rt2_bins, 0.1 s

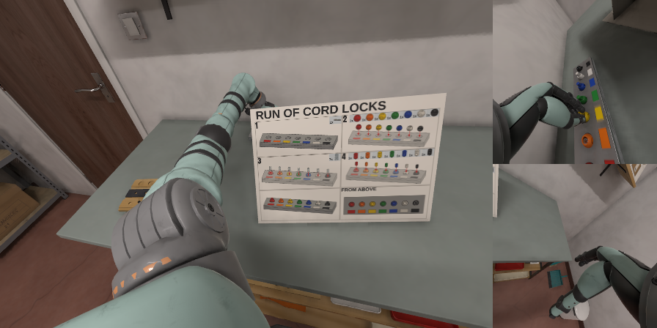R 428 -185 278, -1 0 -100, 100 0 -1, 81, tips 13 -10 103, 18 89 104, 3 90 105. L 475 672 45, 0 -1 -100, -96 29 -1, 1, tips 12 -32 105, 21 -45 105, 5 -47 105. Base. Head 62 39. Camera 107 77 517, 26 68 -68, 88 -46 -13

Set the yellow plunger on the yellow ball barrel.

0 128 128 128 128 128 128 0 128 128 128 128 128 128 128 128 128 128 128 128 128 128 128 255 128 128 128 128 128 128 128 128 128 128 128 128 128 128
